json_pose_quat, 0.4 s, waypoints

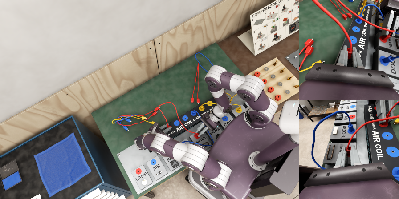R 259 10 63, 16 82 -55, 98 -18 1, 15. L 423 90 60, -15 -81 -56, -98 18 0, 15. Base. Camera 85 398 1554, 33 -23 -91, -76 -64 -12
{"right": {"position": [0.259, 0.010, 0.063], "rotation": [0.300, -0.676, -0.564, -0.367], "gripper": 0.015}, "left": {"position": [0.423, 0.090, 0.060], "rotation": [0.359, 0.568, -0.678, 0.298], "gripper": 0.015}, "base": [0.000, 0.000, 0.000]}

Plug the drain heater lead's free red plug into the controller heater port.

{"right": {"position": [0.261, 0.010, 0.064], "rotation": [0.293, -0.681, -0.569, -0.357], "gripper": 0.000}, "left": {"position": [0.422, 0.090, 0.060], "rotation": [0.357, 0.571, -0.677, 0.297], "gripper": 0.000}, "base": [0.000, 0.001, -0.001]}
